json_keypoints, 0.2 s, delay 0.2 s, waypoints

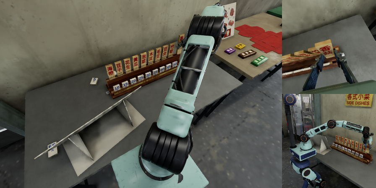R 545 -538 985, 50 6 -86, 2 -100 -6, 40. Base. Camera -14 98 1460, 53 -29 -80, -48 -88 0
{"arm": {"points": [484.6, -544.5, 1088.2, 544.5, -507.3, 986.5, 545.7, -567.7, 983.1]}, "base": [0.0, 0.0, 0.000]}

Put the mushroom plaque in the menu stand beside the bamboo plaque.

{"arm": {"points": [490.4, -549.4, 1074.8, 552.0, -519.2, 973.3, 553.3, -568.8, 971.5]}, "base": [0.0, -0.1, 0.000]}
